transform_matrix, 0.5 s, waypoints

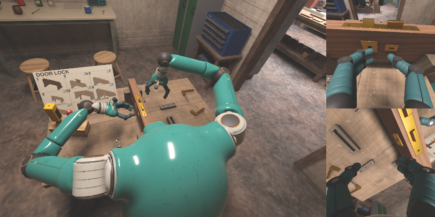R 443 -104 221, 7 8 -99, 53 84 10, 84, tips 0 -55 146, 12 46 146, -12 47 146. L 410 57 149, -1 -91 -42, -100 1 0, 29, tips 0 24 145, 12 -23 146, -12 -23 146. Base. Camera -170 162 856, 58 -31 -75, -35 -93 11
right matrix: -0.843 0.534 0.067 0.443 0.538 0.839 0.078 -0.104 -0.015 0.102 -0.995 0.221; gripper: 0.084; thumb: 0.000 -0.055 0.146; index: 0.012 0.046 0.146; middle: -0.012 0.047 0.146
left matrix: -0.007 -1.000 -0.006 0.410 -0.421 0.008 -0.907 0.057 0.907 -0.004 -0.421 0.149; gripper: 0.029; thumb: 0.000 0.024 0.145; index: 0.012 -0.023 0.146; middle: -0.012 -0.023 0.146
base: 0.000 0.000 0.000

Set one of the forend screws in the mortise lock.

right matrix: -0.582 0.812 0.046 0.468 0.813 0.581 0.045 -0.146 0.010 0.064 -0.998 0.165; gripper: 0.046; thumb: 0.000 -0.038 0.136; index: 0.012 0.023 0.131; middle: -0.012 0.024 0.131
left matrix: -0.007 -1.000 -0.006 0.410 -0.422 0.008 -0.907 0.057 0.907 -0.004 -0.422 0.149; gripper: 0.030
